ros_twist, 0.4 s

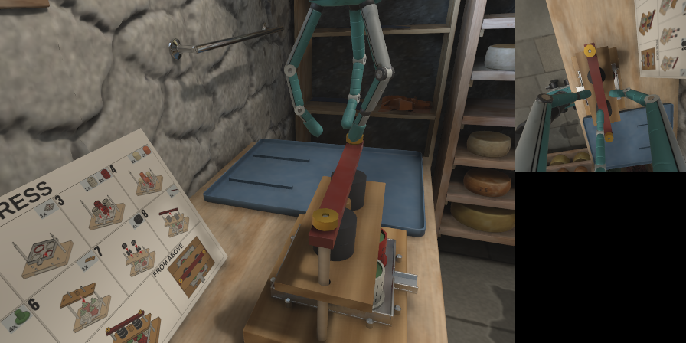R 468 185 305, 1 1 -100, 71 -70 0, 42, tips 0 -27 199, 24 14 199, -24 14 199. Base. Camera 428 622 453, 31 -85 -43, -95 -31 -6

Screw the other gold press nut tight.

twist: {linear: {x: 0.001, y: -0.062, z: -0.018}, angular: {x: 0.00, y: 0.00, z: 0.00}}
gripper: {position: 0.042}
thumb: {thumb_x: 0.000, thumb_y: 0.000, thumb_z: 0.000}
index: {index_x: 0.000, index_y: 0.000, index_z: 0.000}
middle: {middle_x: 0.000, middle_y: 0.000, middle_z: 0.000}
cmd_vel: {linear: {x: 0.000, y: 0.000}, angular: {z: 0.000}}
